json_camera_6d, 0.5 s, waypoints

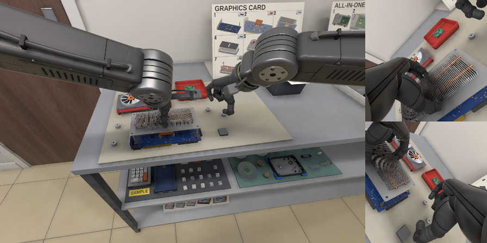R 98 -40 449, 0 71 70, -47 -62 63, 31, tips 13 9 91, 13 69 91, 5 36 62, -8 34 56, -18 33 50. L -53 -15 456, -1 71 70, 14 69 -71, 53, tips 13 -6 105, 20 -72 105, 5 -72 106, -9 -36 47, -18 -35 43. Base. Camera 387, 0 -71 -71
{"right": {"position": [0.098, -0.040, 0.449], "rotation": [-0.881, 0.333, -0.337, -0.473, -0.621, 0.625], "gripper": 0.031, "thumb": [0.013, 0.009, 0.091], "index": [0.013, 0.069, 0.091], "middle": [0.005, 0.036, 0.062], "ring": [-0.008, 0.034, 0.056], "little": [-0.018, 0.033, 0.050]}, "left": {"position": [-0.053, -0.015, 0.456], "rotation": [0.991, -0.086, 0.107, 0.136, 0.695, -0.706], "gripper": 0.053, "thumb": [0.013, -0.006, 0.105], "index": [0.020, -0.072, 0.105], "middle": [0.005, -0.072, 0.106], "ring": [-0.009, -0.036, 0.047], "little": [-0.018, -0.035, 0.043]}, "base": [0.000, 0.000, 0.000]}

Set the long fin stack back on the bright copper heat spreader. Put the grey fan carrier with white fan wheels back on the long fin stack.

{"right": {"position": [0.098, -0.040, 0.449], "rotation": [-0.881, 0.333, -0.336, -0.473, -0.621, 0.625], "gripper": 0.031, "thumb": [0.013, 0.009, 0.090], "index": [0.013, 0.069, 0.091], "middle": [0.005, 0.036, 0.062], "ring": [-0.008, 0.034, 0.055], "little": [-0.017, 0.033, 0.050]}, "left": {"position": [-0.052, -0.015, 0.458], "rotation": [0.990, -0.088, 0.107, 0.138, 0.695, -0.706], "gripper": 0.038, "thumb": [0.014, -0.022, 0.104], "index": [0.019, -0.063, 0.105], "middle": [0.005, -0.063, 0.104], "ring": [-0.009, -0.035, 0.047], "little": [-0.018, -0.035, 0.043]}, "base": [0.000, 0.000, 0.000]}
